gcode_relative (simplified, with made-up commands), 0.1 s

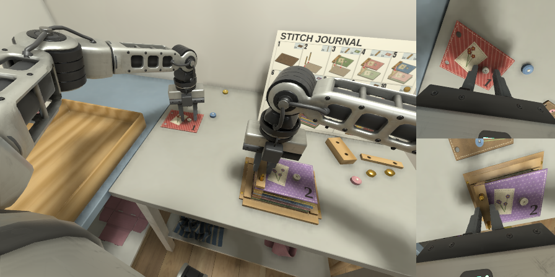R 399 23 78, 1 0 -100, 16 -99 0, 19. L 545 315 23, 0 0 -100, 52 -85 0, 34. Base. Head 25 46. Camera 113 34 439, 63 30 -72, 43 -90 0

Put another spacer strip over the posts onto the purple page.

T1 G91 G1 X0.1 Y0.0 Z-2.0 A0.0 B0.0 C0.0 S0.2
T2 G91 G1 X0.1 Y-0.2 Z-2.1
